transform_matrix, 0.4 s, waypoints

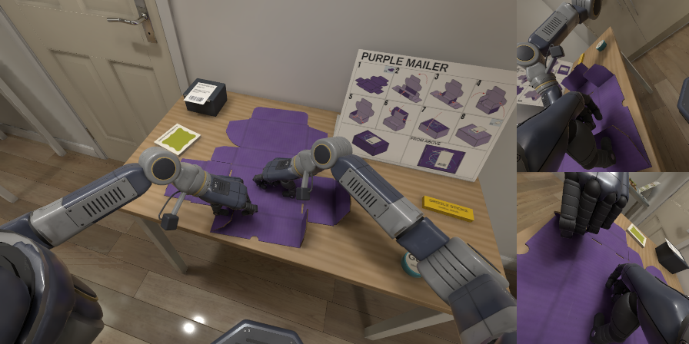R 505 54 779, 1 1 -100, 18 98 1, 30, tips 15 16 107, 16 78 108, 6 44 74, -10 40 66, -22 39 59. L 395 133 819, 13 -9 -99, -15 98 -11, 19, tips 17 -22 106, 17 -68 108, 6 -44 74, -9 -40 66, -21 -39 59. Base. Head 12 52. Camera 102 15 1386, 60 13 -79, 21 -98 0
right matrix: -0.983 0.184 0.014 0.505 0.184 0.983 0.007 0.054 -0.013 0.010 -1.000 0.779; gripper: 0.030; thumb: 0.015 0.016 0.107; index: 0.016 0.078 0.108; middle: 0.006 0.044 0.074; ring: -0.010 0.040 0.066; little: -0.022 0.039 0.059
left matrix: -0.980 -0.153 0.127 0.395 -0.165 0.982 -0.090 0.133 -0.111 -0.110 -0.988 0.819; gripper: 0.019; thumb: 0.017 -0.022 0.106; index: 0.017 -0.068 0.108; middle: 0.006 -0.044 0.074; ring: -0.009 -0.040 0.066; little: -0.021 -0.039 0.059
base: 0.000 0.000 0.000
head: 0.210 0.906

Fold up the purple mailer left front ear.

right matrix: -0.983 0.185 0.003 0.502 0.185 0.983 0.001 0.053 -0.003 0.001 -1.000 0.761; gripper: 0.031; thumb: 0.018 0.015 0.107; index: 0.015 0.080 0.110; middle: 0.007 0.044 0.075; little: -0.021 0.039 0.060
left matrix: -0.972 -0.095 0.216 0.388 -0.107 0.993 -0.046 0.159 -0.210 -0.068 -0.975 0.835; gripper: 0.010; thumb: 0.017 -0.027 0.106; index: 0.018 -0.060 0.108
